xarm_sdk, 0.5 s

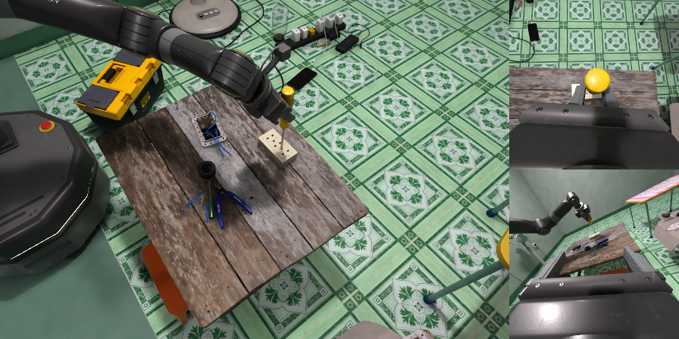R 617 50 558, -9 99 -7, 94 6 -35, 110. L 514 695 522, 7 59 -80, 99 -11 0, 27. Camera 880 339 1080, -43 31 -85, 59 81 0
right.set_servo_cartesian([617.4, 49.8, 557.9, -101.8, -69.4, 16.2])
right.set_gripper_position(850)
left.set_servo_cartesian([513.7, 695.4, 522.4, 179.9, -36.6, 83.6])
left.set_gripper_position(212)

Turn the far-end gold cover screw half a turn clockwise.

right.set_servo_cartesian([617.1, 49.9, 558.0, -101.6, -69.5, 16.0])
left.set_servo_cartesian([513.7, 695.9, 513.6, 180.0, -36.4, 90.8])
left.set_gripper_position(0)
